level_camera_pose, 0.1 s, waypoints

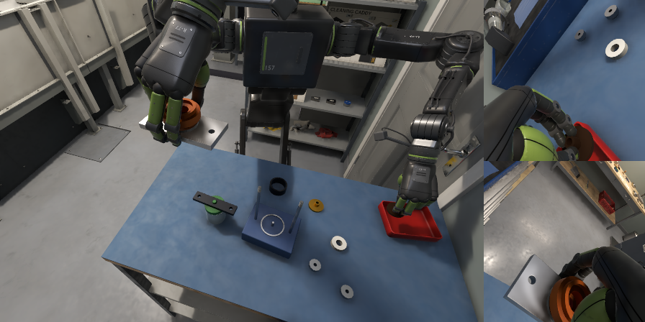R -86 229 288, -15 99 7, -39 1 -92, 53, tips 15 12 124, 24 80 125, 6 80 125, -10 43 56, -22 42 51. L 452 550 342, 17 98 -7, 39 0 92, 7, tips 15 -34 124, 23 -58 124, 6 -54 125, -10 -43 56, -22 -42 51. Base. Camera 639, 2 74 67, 100 -2 0
R479557322485599507461501408053t500500500i500500500m500500500r500500500l500500500 L613638336517598493539500592007t500500500i500500500m500500500r500500500l500500500 B500500500

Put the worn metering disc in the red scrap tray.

R478557322486599507461501408038t501516498i500493499m499491497l501498502 L625639335518598492539500592000t500492498i499504499m500505497
